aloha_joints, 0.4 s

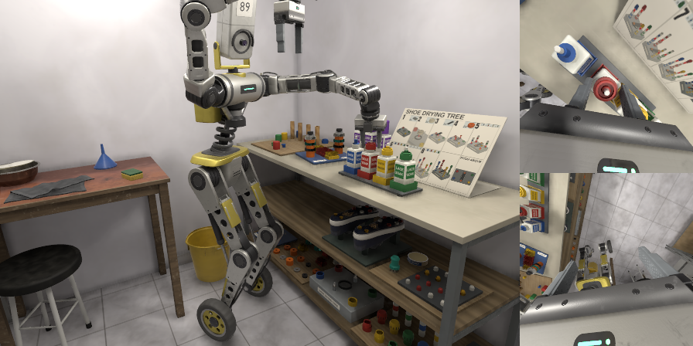R joints 158 29 -134 75 -37 105 -150, 406 -225 1291, 0 0 -100, 0 -100 0, 110. L joints 92 15 -103 57 -95 92 131, 572 171 931, 1 30 -95, 100 -3 0, 50. Torso joints 411. Base. Camera 851 -1173 1231, -49 82 -30, 86 50 -4
[1.613, 0.262, -1.800, 0.999, -1.655, 1.609, 2.278, 0.45, 2.758, 0.498, -2.347, 1.309, -0.641, 1.836, -2.618, 1.00, 0.411, 0.000, 0.000, 0.000]

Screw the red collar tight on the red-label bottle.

[1.567, 0.417, -1.673, 1.067, -1.540, 1.483, 2.193, 0.45, 2.758, 0.498, -2.347, 1.309, -0.642, 1.836, -2.618, 1.00, 0.411, 0.000, 0.000, 0.000]
